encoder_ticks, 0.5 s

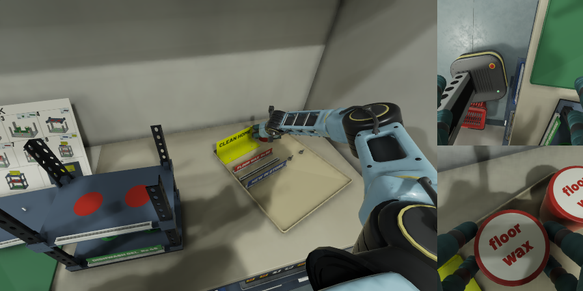R joints 78 61 -115 62 -122 28 -23, 594 -580 895, 53 -36 -77, -56 -83 -1, 58, tips 19 -37 131, 19 37 131, -19 37 132, -19 -37 131. L joints 100 101 -88 123 -81 100 14, 331 404 1105, -2 -8 -100, 99 -17 0, 112, tips 19 67 131, 19 -66 131, -19 -66 131, -19 66 131. Torso joints 782. Base. Head -32 44. Camera 123 -43 1486, 61 -38 -70, -53 -85 0
2939,2747,742,2752,657,2371,1789,58,19,-37,131,19,37,131,-19,37,132,-19,-37,131,3188,3197,1042,3449,1132,3182,2205,112,19,67,131,19,-66,131,-19,-66,131,-19,66,131,782,0,0,2048,1685,2550

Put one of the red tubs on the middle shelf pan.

2939,2746,742,2751,657,2371,1790,43,19,-28,131,19,29,131,-19,29,132,-19,-29,131,3188,3196,1042,3449,1132,3182,2205,112,19,67,131,19,-66,131,-19,-67,131,-19,66,131,782,0,0,2048,1685,2550
